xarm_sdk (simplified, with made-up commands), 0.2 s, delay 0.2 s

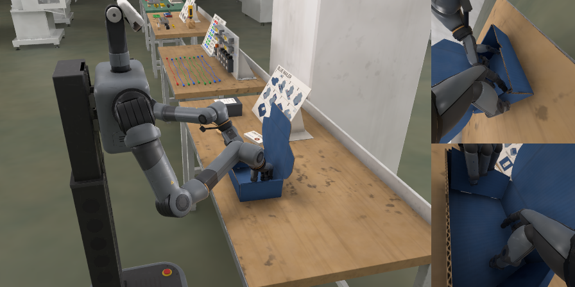R 534 -66 18, 1 0 -100, 74 67 1, 51, tips 17 1 124, 28 92 125, 6 44 75, -13 40 67. L 490 106 56, 33 18 -93, -23 97 10, 9, tips 16 -31 122, 25 -68 124, 6 -44 67, -13 -41 60. Base. Camera 44 -1319 907, 21 86 -46, 97 -24 -1
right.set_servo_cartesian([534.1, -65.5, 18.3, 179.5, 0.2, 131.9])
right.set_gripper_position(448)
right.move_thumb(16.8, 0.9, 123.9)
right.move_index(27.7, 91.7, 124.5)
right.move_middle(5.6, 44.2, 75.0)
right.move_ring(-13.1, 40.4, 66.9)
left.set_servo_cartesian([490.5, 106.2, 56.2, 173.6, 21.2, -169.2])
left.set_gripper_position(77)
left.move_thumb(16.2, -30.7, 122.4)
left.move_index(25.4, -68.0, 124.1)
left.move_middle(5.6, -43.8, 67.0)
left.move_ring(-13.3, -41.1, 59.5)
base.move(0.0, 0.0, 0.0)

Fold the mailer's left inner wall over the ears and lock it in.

right.set_servo_cartesian([532.9, -66.2, 5.1, 178.1, -0.1, 131.7])
right.set_gripper_position(316)
right.move_thumb(19.9, 11.0, 124.3)
right.move_index(27.7, 90.9, 124.3)
right.move_middle(5.6, 44.2, 74.9)
right.move_ring(-13.5, 40.3, 67.0)
left.set_servo_cartesian([492.0, 106.2, 55.0, 173.5, 21.0, -169.2])
left.set_gripper_position(0)
left.move_thumb(19.2, -47.4, 117.5)
left.move_index(24.4, -50.5, 118.9)
left.move_middle(5.6, -43.7, 67.6)
left.move_ring(-13.3, -42.1, 59.3)
